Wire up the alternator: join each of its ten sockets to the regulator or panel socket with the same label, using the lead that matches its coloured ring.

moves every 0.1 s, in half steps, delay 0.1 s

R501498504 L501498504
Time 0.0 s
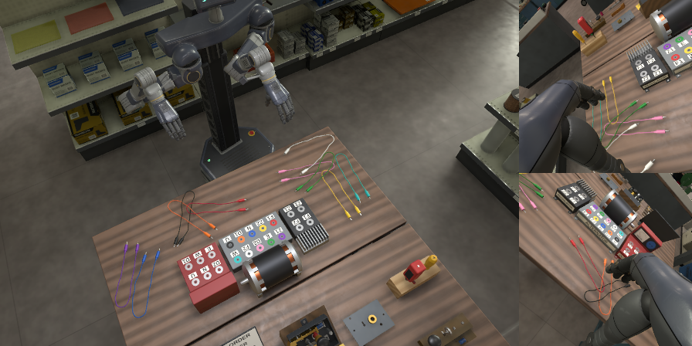C557 R390821509500600500561500421096t515488623i521606624m504606625r487607622l472604602e331828556 L496807513500600500439500579096t515512623i521394624m504394625r487393622l472396602e453808583

Lm500502500
Li498500500m500519499r500511501l500502501
Li496500500m500544485r500542494l502524507
Li495500500m501555462r502563467l506554496
Lm502541456r503551448l507561468
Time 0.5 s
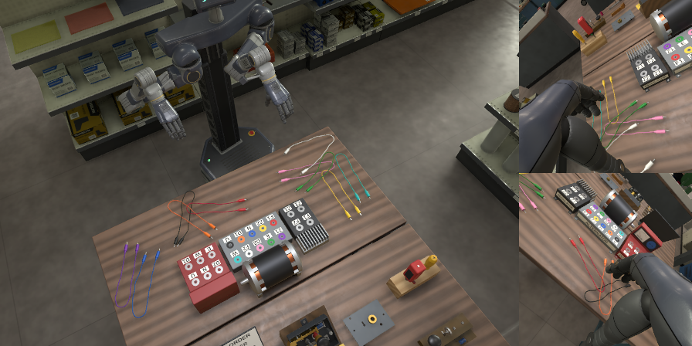C557 R390821509500600500561500421096t515488623i521606624m504606625r487607622l472604602e331828556 L496807513500600500438500579080t515512623i517394624m504439609r488437614l474423609e453808583

Li498500500m502518469l504537454
Lm501504487l502511463
Lm500501494l500500484
Lm500500495r500499495l501500495
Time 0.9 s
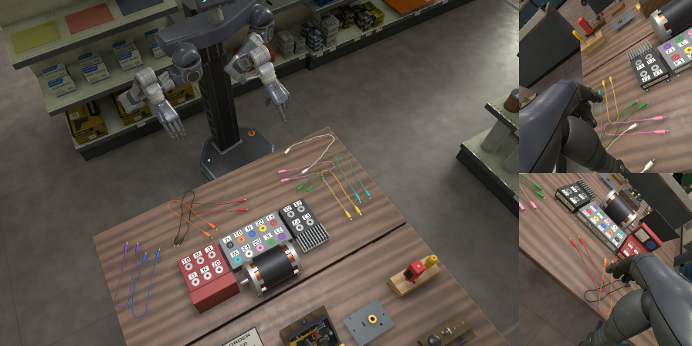C557 R390821509500600500561500421096t515488623i521606624m504606625r487607622l472604602e331828556 L496807513500600500438500579072t515512623i515395624m506456578r490461571l479461562e453808583

Rm500498500 Ll500500498
Ri498500500m500481499r500489501l500498501
Ri496500500m500456485r500458494l502476507 Lr500500499
Ri495500500m502445462r502437467l506446496
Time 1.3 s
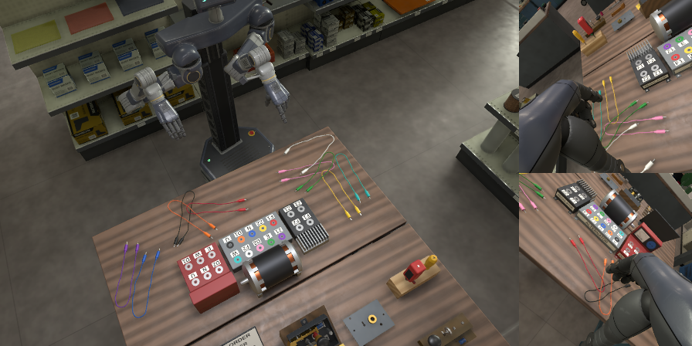C557 R390821509500600500561500421092t515488623i519606624m504584623r487590622l472598605e331828556 L496807513500600500438500579072t515512623i515394624m506456574r490460566l479461560e453808583

Rm502459456r503449447l507439468
Ri498500500m502482469r502476457l505461455
Rl501489465
Rm500499494l500501484
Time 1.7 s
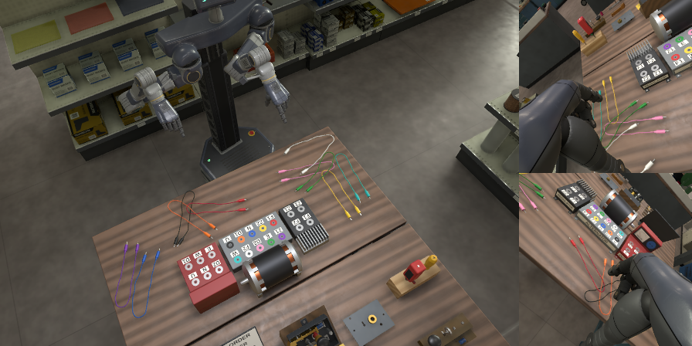C557 R390821509500600500561500421072t515488623i516605624m506544579r490539571l479538566e331828556 L496807513500600500438500579072t515512623i515394624m506456574r490460566l479461560e453808583

Rm500500495r500500498l500501494
R501494504r500501496l501500497 L501494504
R501482504r500501496e500486500 L501482504e500484500
R500466502r500500498e500468500 L501468504e500468500
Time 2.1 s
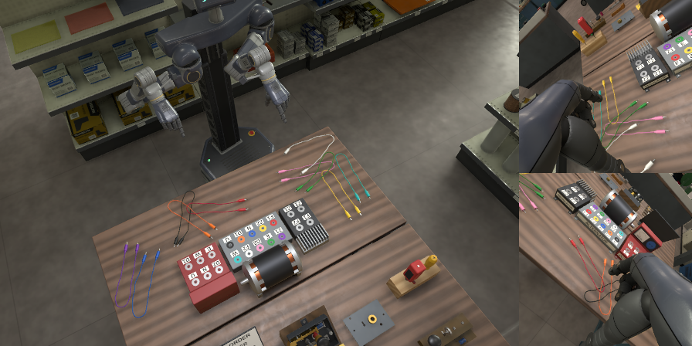C557 R390819509500600500561500421072t515488623i516605624m506544574r490540568l479539560e331826556 L496805513500600500439500579072t515512623i515394624m506456574r490460566l479461560e453807583

R501454504r500501499e500458498 L501454504e502456500
R501452504e501456496 L501452504e504454499
R501452504e502456498 L501452504e504456499
R500454502r500500499e500458500 L501456504e502458500
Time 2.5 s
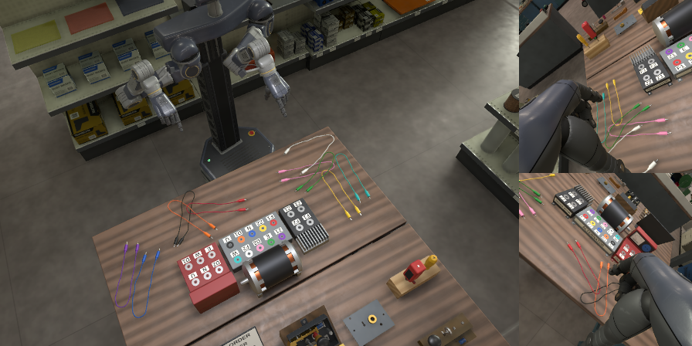C557 R390809509500600500561500421072t515488623i516605624m506544574r490540567l479539560e331817555 L496795513500600500439500579072t515512623i515394624m506456574r490460566l479461560e454797583

R501454504e500458500 L501456504e500456500
R501456504e500458500 L501456504e500456500
R501456504e500460500 L501456504e500458500
R501462504e500464502 L501462504e500462500
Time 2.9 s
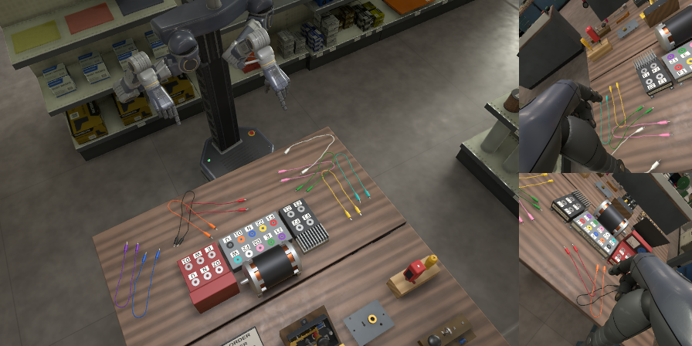C557 R390799509500600500561500421072t515488623i516605624m506544574r490540566l479539560e331807555 L496785513500600500439500579072t515512623i515394624m506456574r490460566l479461560e454787583

R501472504e501474504 L501472504e496470501
hold
hold
hold
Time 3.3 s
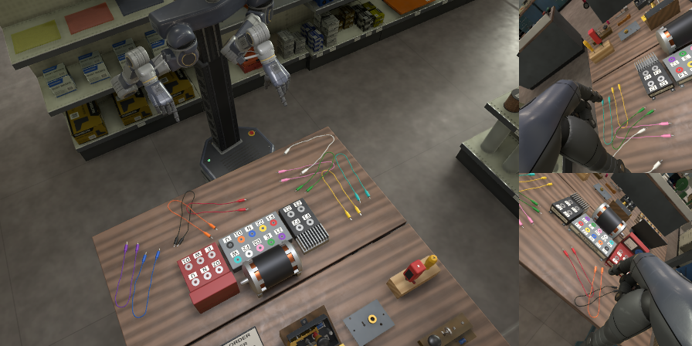C557 R390796509500600500561500421072t515488623i516605624m506544574r490540566l479539560e331804556 L496782513500600500439500579072t515512623i515394624m506456574r490460566l479461560e453784583

hold
hold
R501496504
Le513508494
Le523516491
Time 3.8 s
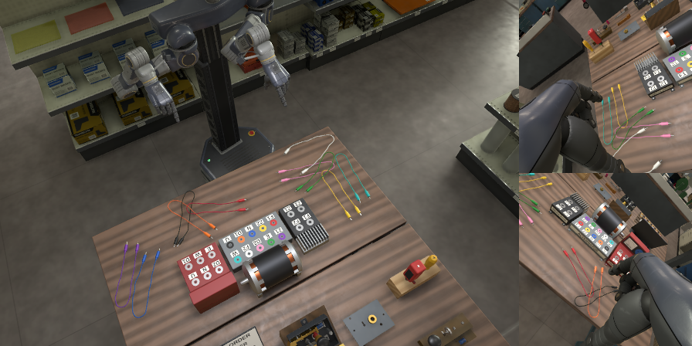C557 R390796509500600500561500421072t515488623i516605624m506544574r490540566l479539560e331803556 L496782513500600500439500579072t515512623i515394624m506456574r490460566l479461560e454785582

Le533520487
Le529518490
hold
hold
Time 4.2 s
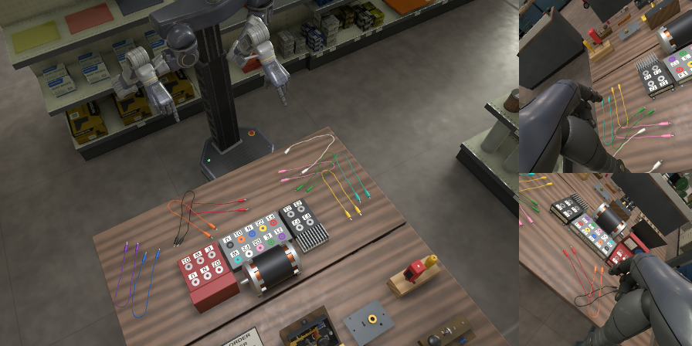C557 R390796509500600500561500421072t515488623i516605624m506544574r490540566l479539560e331803556 L496782513500600500438500579072t515512623i515394624m506456574r490460566l479461560e459788581

hold
hold
B502495499
B506488497
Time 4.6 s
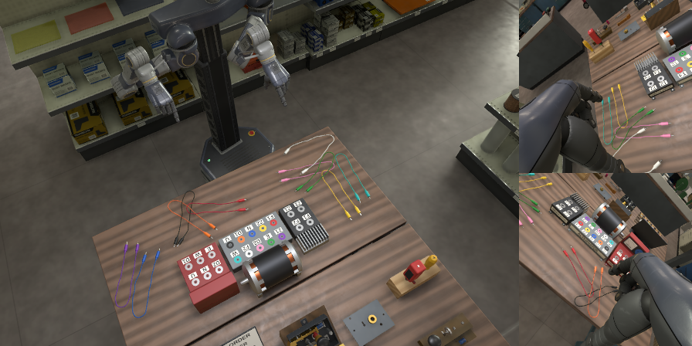C557 R389796509500600500561500421072t515488623i516605624m506544574r490540566l479539560e331803555 L496782513500600500439500579072t515512623i515394624m506456574r490460566l479461560e459788580

B510481496
B514475494
B517468492
B519462491
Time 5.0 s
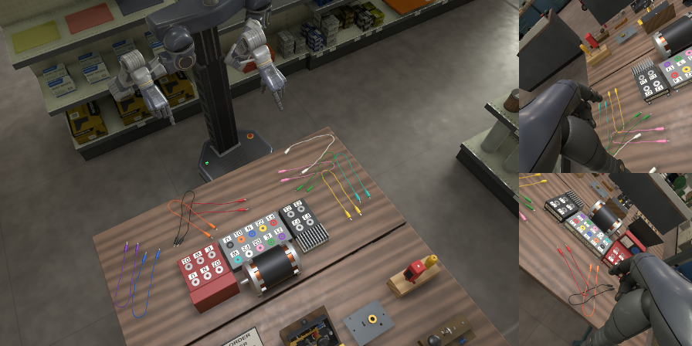C557 R382796499500600500560500420072t515488623i516605624m506544574r490540566l479539560e325803546 L489782500500600500440500580072t515512623i515394624m506456574r490460566l479461560e453788569

B522457490
B524453489
B526449488
B527446488
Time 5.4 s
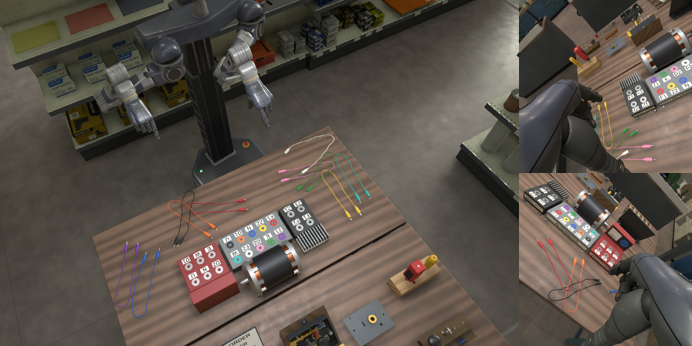C557 R370796482500600500558500418072t515488623i516605624m506544574r490540566l479539560e312803529 L476782481500600500442500582072t515512623i515394624m506456574r490460566l479461560e441788547

B529444487
B529443486
B529442486
B529442487
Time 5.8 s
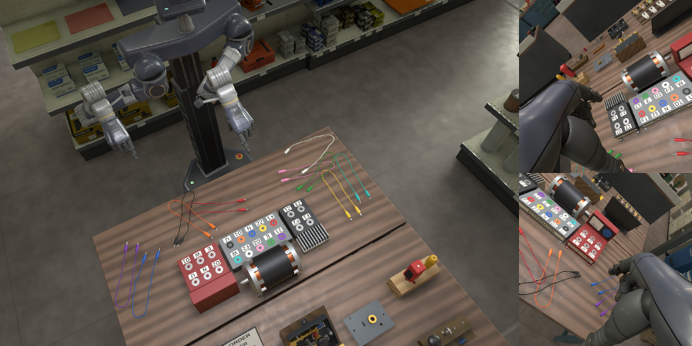C557 R352796459500600500554500416072t515488623i516605624m506544574r490540566l479539560e295803509 L458782454500600500446500584072t515512623i515394624m506456574r490460566l479461560e425788521

B529444487
B528447487
B526450488
B524454490
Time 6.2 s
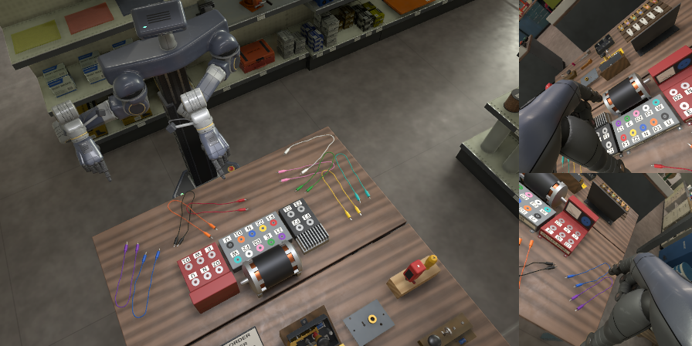C557 R333796438500600500551500414072t515488623i516605624m506544574r490540566l479539560e279803490 L439782428500600500449500586072t515512623i515394624m506456574r490460566l479461560e409788497

B521459491
B518464491
B515469492
B512476494
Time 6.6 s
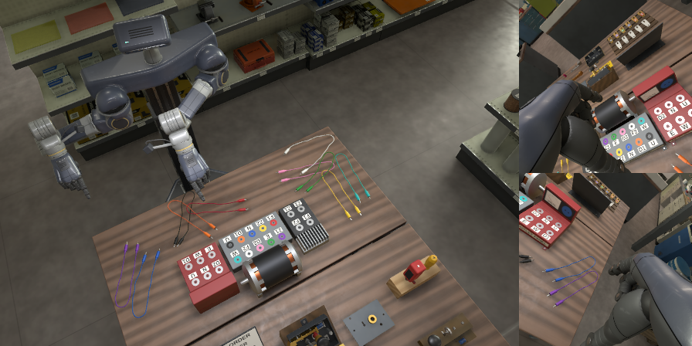C557 R319796423500600500548500413072t515488623i516605624m506544574r490540566l479539560e268803477 L425782410500600500451500587072t515512623i515394624m506456574r490460566l479461560e397788482

B509483496
B506490498
hold
hold
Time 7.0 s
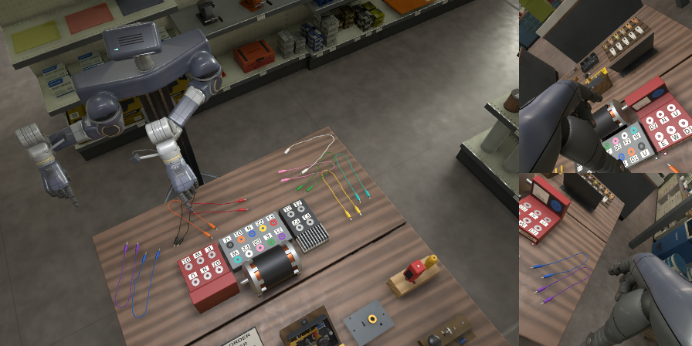C557 R313796417500600500548500412072t515488623i516605624m506544574r490540566l479539560e264803473 L419782403500600500452500588072t515512623i515394624m506456574r490460566l479461560e394788476

hold
hold
hold
hold
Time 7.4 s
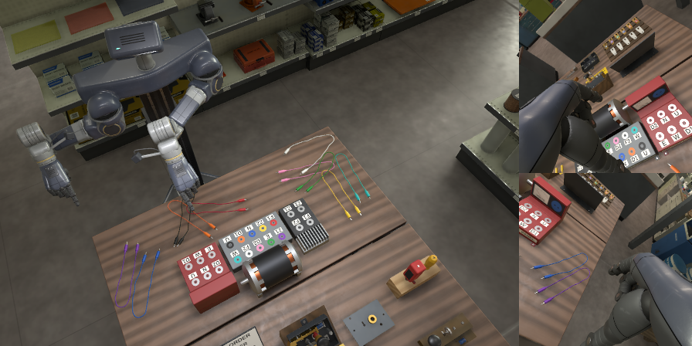C557 R314796418500600500548500412072t515488623i516605624m506544574r490540566l479539560e264803473 L420782404500600500452500588072t515512623i515394624m506456574r490460566l479461560e394788477

hold
hold
hold
hold
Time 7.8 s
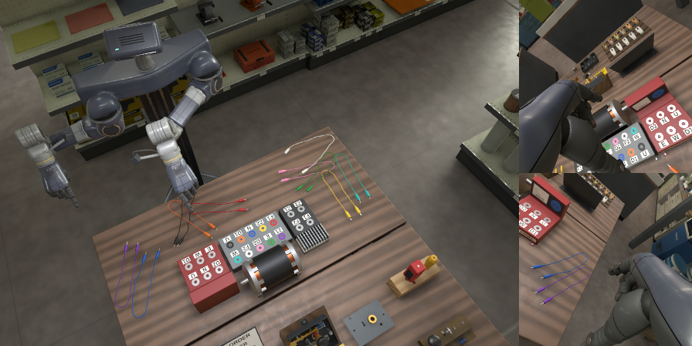C557 R314796417500600500548500412072t515488623i516605624m506544574r490540566l479539560e264803473 L419782404500600500452500588072t515512623i515394624m506456574r490460566l479461560e394788477

R511514492503504494500t500505501i500495501 L507518509500496500500t500495501i500505501
R522532481506508487500t500512501i500489501 L514540514498492502500t500488501i500511501
R534550467509514479500t500512501i500488501 L523564519499488504500t500488501i500512501
R545562457513518474500t500513500i500487500 L532580524497486505500t500487500i500514500
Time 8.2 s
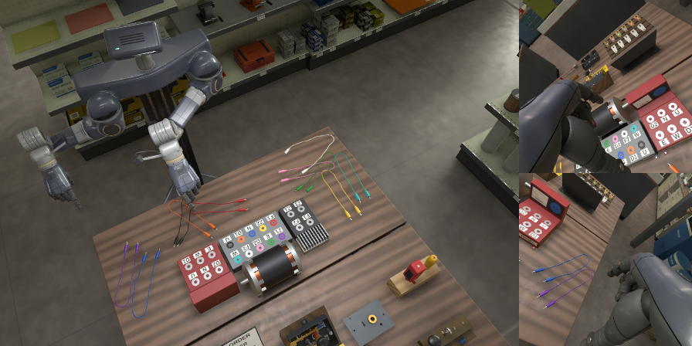C557 R317801414507600503544500410059t515496624i516597625m506544574r490540566l479539560e266809471 L421788405499600499449500586059t515504624i516403625m506456574r490460566l479461560e393796477

R554574452512518470500t500512500i500487500e529566488 L536596529497484505500t500488500i500513500
R559582447510520470500t500513500i500487500e533572493 L541604535495484507500t500487500i500513500
R559586445510520468500t500513500i500487500 L548604540495484507500t500487500i500513500
R559588445508520469500t500511500i500488500 L554600543493486507500t500489500i500512500e503582536
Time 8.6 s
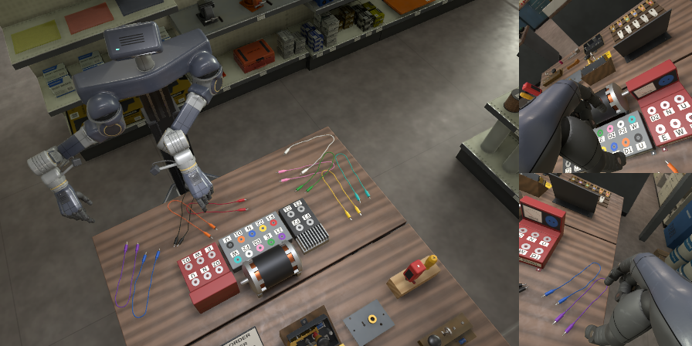C557 R330817403530595510531500405036t515511624i516581625m506544574r490540566l479539560e274824469 L430810411494600496439500579036t515489624i516419625m506456574r490460566l479461560e393816483

R561588445506520469500t500510500i500488500 L561594548493488509500t500490500i500511500e507574537
R561586447506520469500t500509500i500496500 L570586553493488509500t500491500i500504500e515568536
R556580452505520467500t500504500i499496500 L578578556491488509500t500496500i500504500e521562533
R548572457504520469500t500503500 L583570559489488510500t501492498i501511498m500500499r500500499l500500499
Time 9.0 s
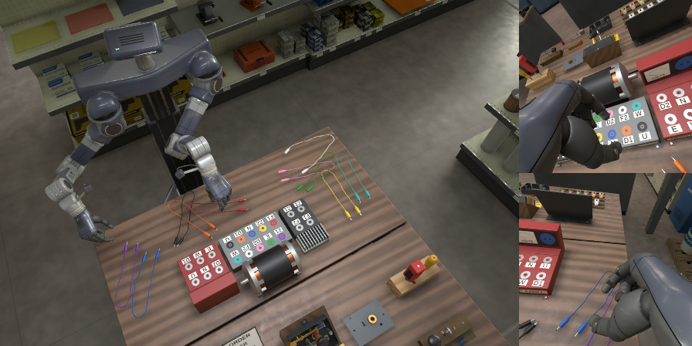C557 R343836390553584510517501401019t515523624i516570625m506544574r490540566l479539560e286840470 L443830421489599490432500573018t515477624i516430625m506456574r490460566l479461560e396832491

R536556467501516476500t500503499i500496499l500500499 L586560565489490510500t500498500i500502500m500500501l501500500
R525540478499512482500t501515496i502484496m500500498r500500498l500500498 L590550568489492510500t501488497i501510497m500500499l500500499
R513520490t500504499i500496499m501500500r500500499l500500499 L595542570490492512500t502477492i503520492m500500497r500500497l500500498
R504506499499502496500t501511497i501490497m500500498r500500498l500501499 L599534569490492512500t500498500i500502500m500501500r499500500l500499500e542514496
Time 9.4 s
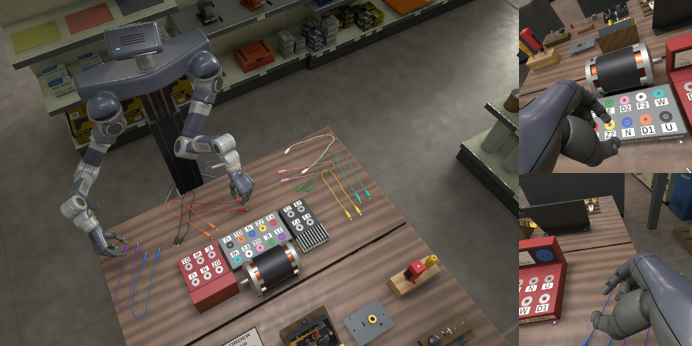C557 R351847383568574505507500400005t516532622i516560623m506543573r490540565l479539559e294848473 L463842434482596480427500568005t516468623i517439623m506456573r490460566l479461559e404841496

Rt499493502i499509502m500500501r500500501l500500501 L601524571487492510500t499510503i498489503m500500502r500500501l500500501e548504485
L599518571487494510500i497485504m500500502e560500480
Rm500500502 L601512573487496510500e573494474
R500496502 L603506572487496510500e585486470
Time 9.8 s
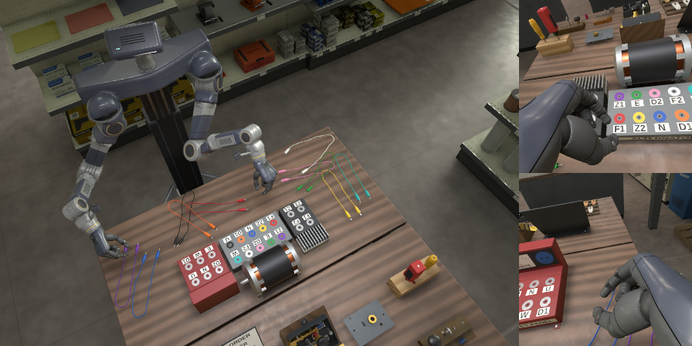C557 R351848383568573504506500400012t515528624i516566625m506543574r490540566l478539559e294848473 L484848448475592471423500564011t515472624i515434625m506457574r490460566l478461559e416841491

L603504572488494512500e595480475
L601500573486494512500e604476481
L601498573485496510500e612474490
L603498572487498510500e615472502
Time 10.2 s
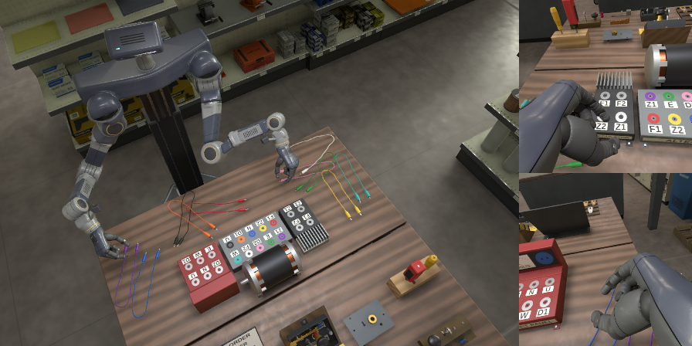C557 R351848383568573504506500400014t515526624i515567625m506543574r490540566l478539559e294848473 L506848463469586460421500562013t515473624i515433625m506457574r490460566l478461559e439836487

L603498572487496510500e617468516
L601500573485496510500e613466529
L594500568485496510500e604468536
L583500561487498508500e591470542
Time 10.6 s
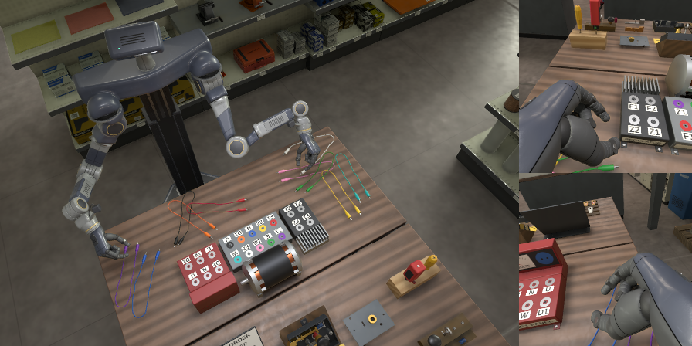C557 R351847383568573504506500400014t515526624i515567625m506543574r490540566l478539559e294848473 L528848478463579451420500560013t515473624i515433625m506457574r490460566l478461559e464829493

L563498548489498506500
L543498534493498505500
L521500517496498503500
L505498505
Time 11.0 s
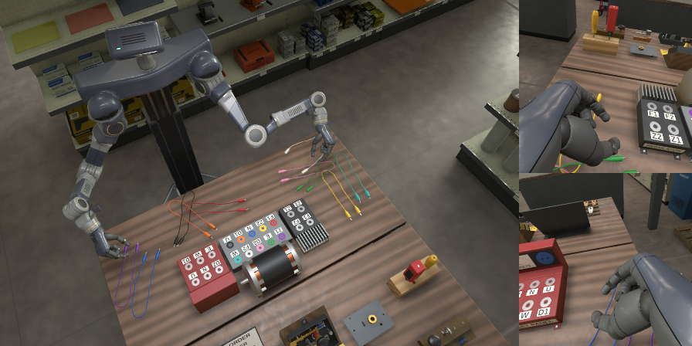C557 R352847383568573504506500400014t515526624i515567625m506543574r490540566l478539559e294848473 L541848486459573445420500560013t515473624i515433625m506457574r490460566l478461559e475825499

hold
hold
hold
hold
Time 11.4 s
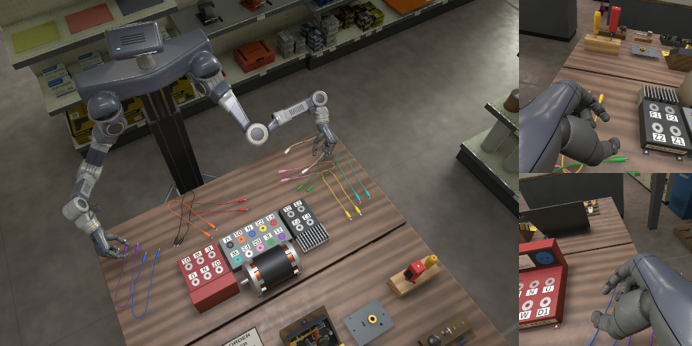C557 R351847383568573504506500400014t515526624i515567625m506543574r490540566l478539559e294848473 L541847486460573445420500559013t515473624i515433625m506457574r490460566l478461559e475825499

hold
R499498504 L499500504
hold
R498498502 L498498502
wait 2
B500502500
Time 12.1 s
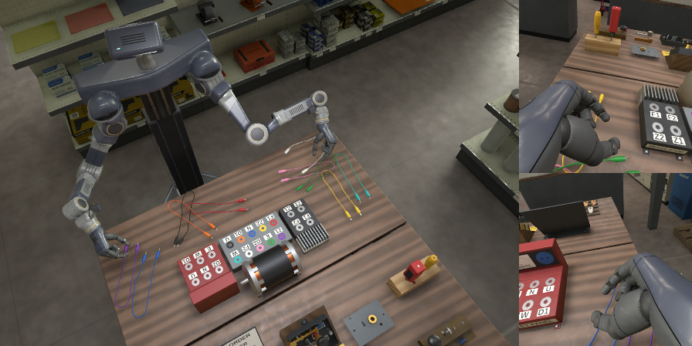C557 R351847383568573504506500400014t515526624i515567625m506543574r490540566l478539559e294848473 L541847487460573445420500559013t515473624i515433625m506457574r490460566l478461559e475825499

B500507500
B500514500
B500521500
B500528500
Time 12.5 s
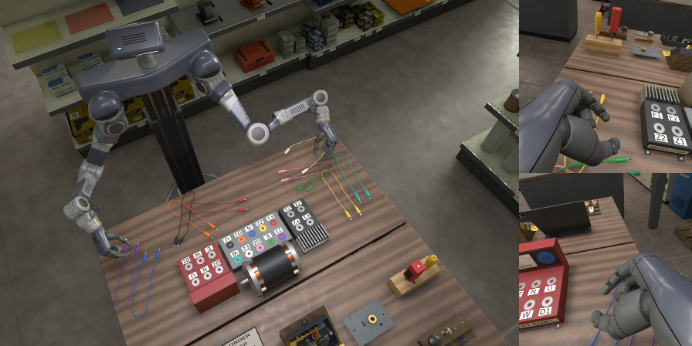C557 R354847385568573505506500400014t515526624i515567625m506543574r490540566l478539559e298848476 L544847488460573445420500559013t515473624i515433625m506457574r490460566l478461559e480825502

B500535500
B501542500
B501547500
B500552500
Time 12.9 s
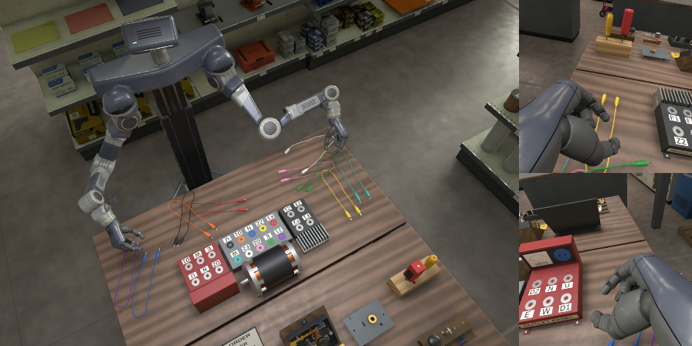C557 R369847393568573504506500400014t515526624i515567625m506543574r490540566l478539559e314848484 L559847496460573445419500559013t515473624i515433625m506457574r490460566l478461559e496825510

B500557500
B501561500
B501563500
B500565500
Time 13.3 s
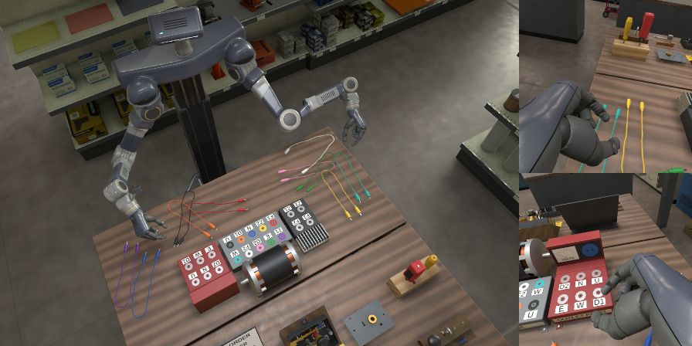C557 R391847405568573504506500400014t515526624i515567625m506543574r490540566l478539559e337848496 L581847508460573445420500559013t515473624i515433625m506457574r490460566l478461559e519825522

B500567500
B501568500
B501568500
B501567501
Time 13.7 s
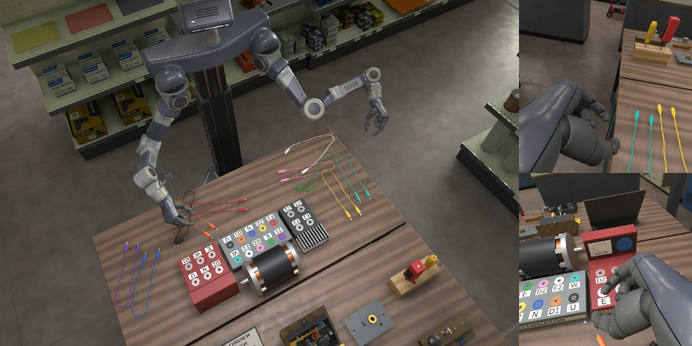C557 R418847419568573504506500400014t515526624i515567625m506543574r490540566l478539559e363848510 L607847522460573445420500559013t515473624i515433625m506457574r490460566l478461559e545825536

B500565501
B500563500
B501560500
B501555500
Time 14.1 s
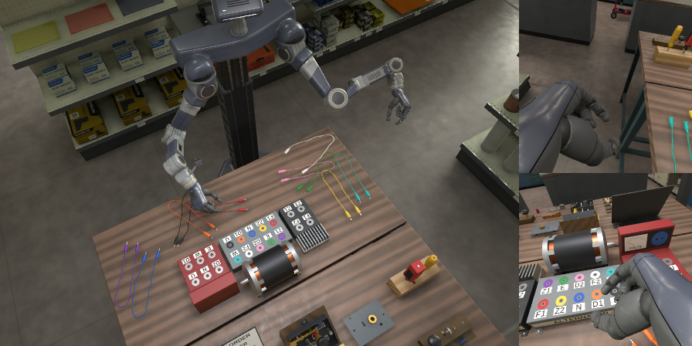C557 R446847434568573504506500400014t515526624i515567625m506543574r490540566l478539559e388848523 L635847537460573445419500559013t515473624i515433625m506457574r490460566l478461559e570825550

B500550500
B500546500
B501540500
B500533500
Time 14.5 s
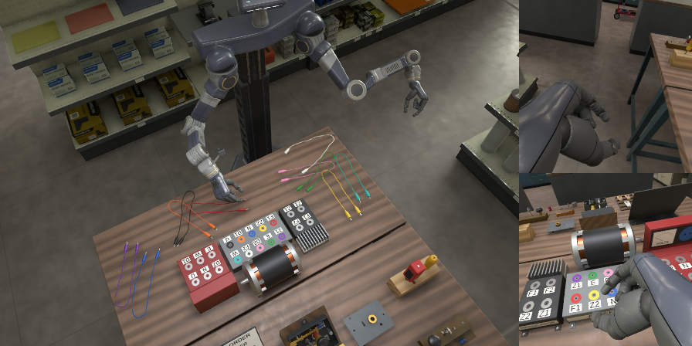C557 R462847442568573504507500400014t515526624i515567625m506543574r490540566l478539559e406848533 L652848546460573445419500559013t515473624i515433625m506457574r490460566l478461559e587825559

B500527500
B500520500
B500512500
B500505500
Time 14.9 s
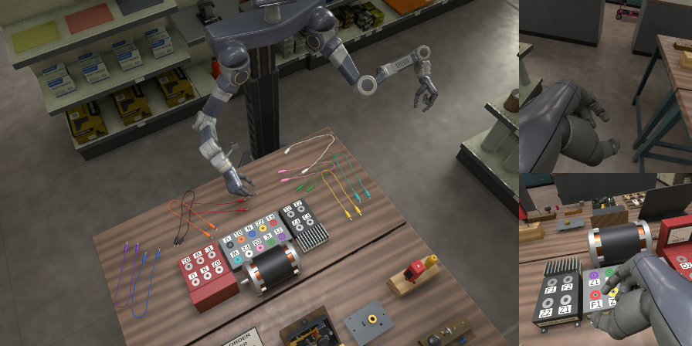C557 R472847447568573504506500400014t515526624i515567625m506543574r490540566l478539559e414848537 L662848551459573445419500559013t515473624i515433625m506457574r490460566l478461559e595825563

hold
hold
hold
hold
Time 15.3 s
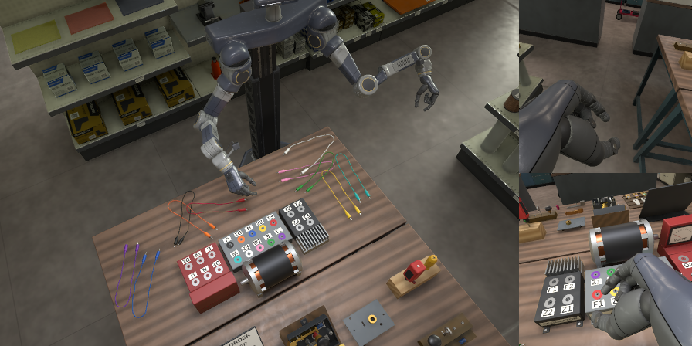C557 R472847447568573504506500400014t515526624i515567625m506543574r490540566l478539559e414848537 L661847550460573445419500559013t515473624i515433625m506457574r490460566l478461559e596825563

hold
R487508508
R467522513
R450538519500498500500
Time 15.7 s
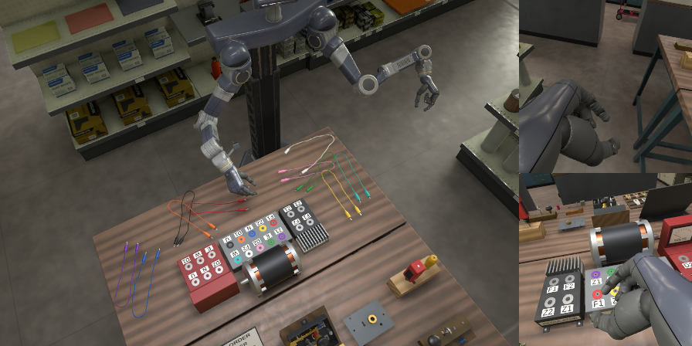C557 R469849448568573504506500400014t515526624i515567625m506543574r490540566l478539559e415849540 L662847551460573445419500559013t515473624i515433625m506457574r490460566l478461559e596825564

R439548525500496500500
R429558528500492500500e529526536
R427568528500490500500e548530526
R433580526500490500500e555528515
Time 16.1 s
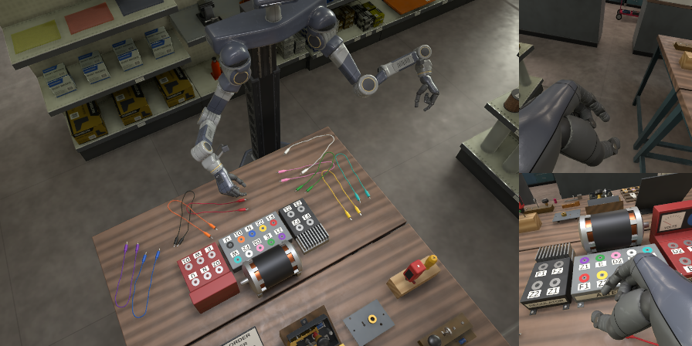C557 R456860453568573507510500401014t515526624i515567625m506543574r490540566l478539559e422855548 L661847551460573445419500559013t515473624i515433625m506457574r490460566l478461559e596825564

R443586522500490500500e545522504
R456586518500490502500e524512501
R471580512500490502500
R481564507500492502500
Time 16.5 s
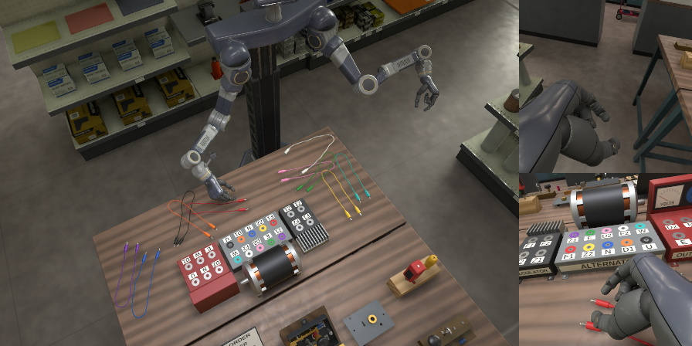C557 R446879458568573512518500402014t515526624i515567625m506543574r490540566l478539559e428858549 L662847551460573445419500559013t515473624i515433625m506457574r490460566l478461559e596825564

R489546506500494502500
R494524503
hold
hold
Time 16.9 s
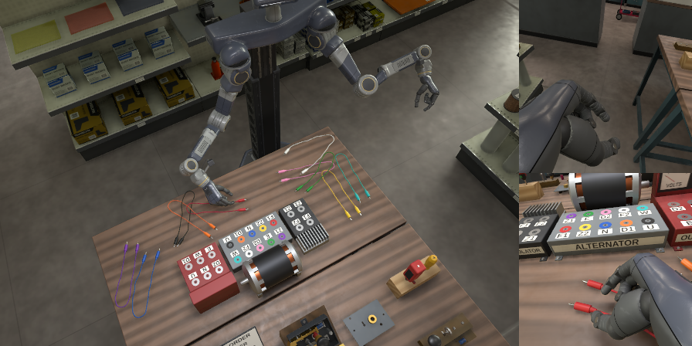C557 R444887459567573515521500402014t515526624i515567625m506543574r490540566l478539559e428858548 L662847551460573445419500559013t515473624i515433625m506457574r490460566l478461559e596825564

R500498502
R505502503t500502500i499497500
R523516507t501504500i500498500m500500499
R538526511498498500500t500502500m499500500
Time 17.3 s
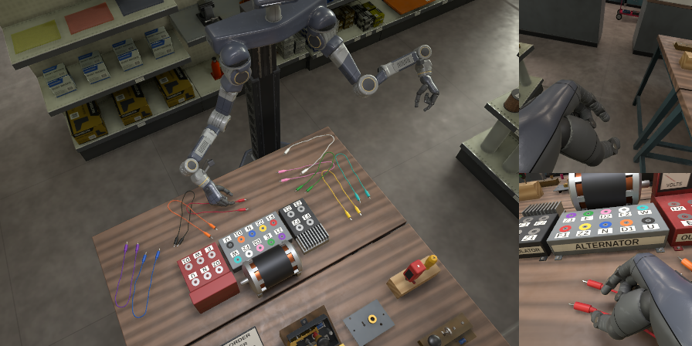C557 R446889459567573515521500402012t515528624i515566625m506543574r490540566l478539559e430858549 L661847551460573445419500559013t515473624i515433625m506457574r490460566l478461559e596825563

R530520510t501504499i501497499m500500499
R513510506t501508498i501492498m500500498r500501498l501501498
R509514505t500501500i500499500m501500500r500501500l501500500
R513524506t500504499i500497499m500500499r500500499l500500499
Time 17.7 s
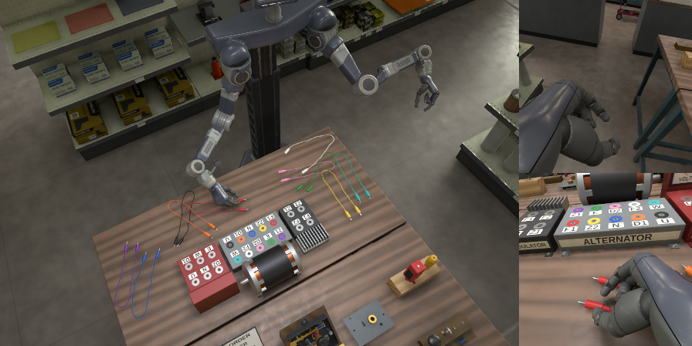C557 R450892460566574515522499402004t516534623i516561624m506543573r490540565l479539559e433860551 L662847551460573445419500559013t515473624i515433625m506457574r490460566l478461559e596825563

R511520505t499500501i499501501m500500502r500500501l500500501
R504510501l500500501
Rt500501501r500500501
Rt499502501i500498501
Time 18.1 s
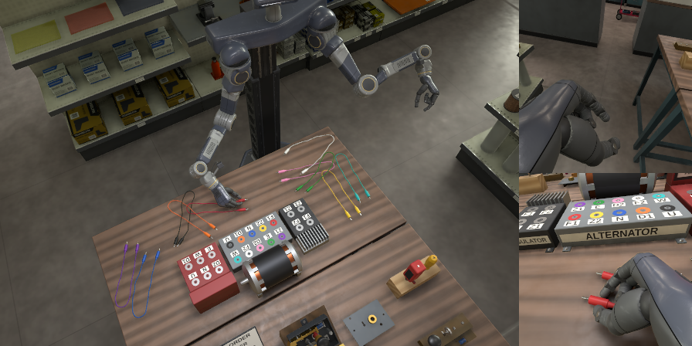C557 R452896461566574515522500402004t516534624i515562625m507543574r490541566l479539559e434860551 L662847551460573445419500559013t515473624i515433625m506457574r490460566l478461559e596825563

Rt499503501i500497501
Rt499504500i501496500
R500502502t499502499i500497499
Rt499507497i501493497m500500499r500500499l500500499
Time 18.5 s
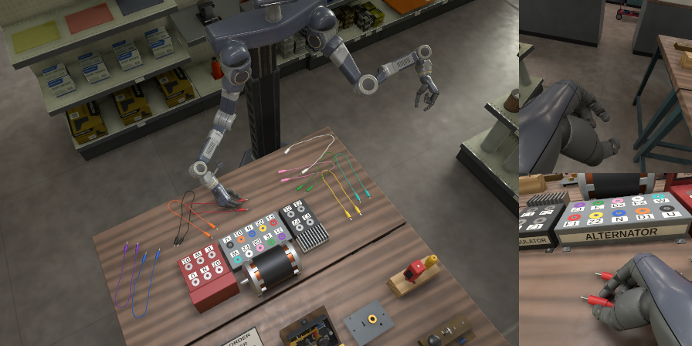C557 R452895461566574515522499402002t516535625i516560626m507543575r490540566l479539560e434860551 L662847551460573445419500559013t515473624i515433625m506457574r490460566l478461559e596825563

R500500502t500512496i502488496m500500497r500500497l501500497
R496484501t500515495i502486495
R492464499t500513496i502489497m500500497r500500497l501501497
R484440498t501508498i501493498m500500497r500500497l501500497
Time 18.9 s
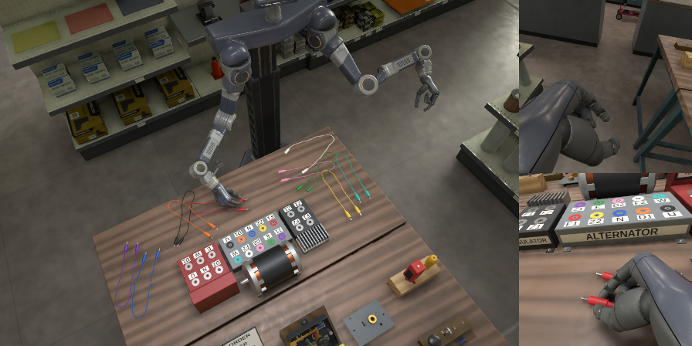C557 R452893460566574515522500402000t515537624i516559625m507544572r490540563l479539557e434860551 L662847551460573445419500559013t515473624i515433625m506457574r490460566l478461559e596825563

R479422495500498498500t501506498i501495498m500500497e466488487
R469404492m500500497r500500497l500500498e450478477
R460390489502496500500i501494498m500500497
R452386487500494500500m500500497r500501498l500501499
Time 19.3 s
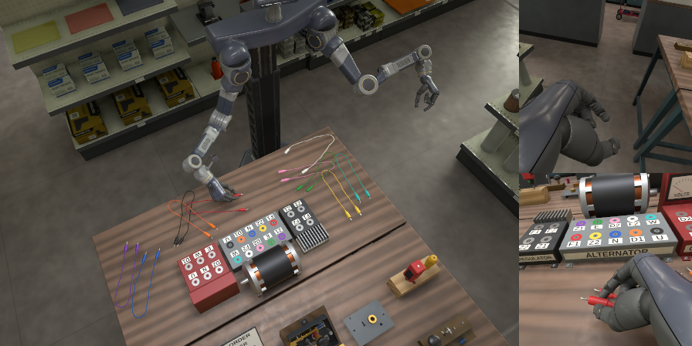C557 R446875459566573515523500403000t516536624i516560625m507544568r490540560l479540554e425856547 L662847551460573445419500559013t515473624i515433625m506457574r490460566l478461559e596825564

R447388483500494500500m500500497l500501499
R443390484500494498500m500501498
R441390484500494498500r499501499e433438453
R441390484500496500500e435430453
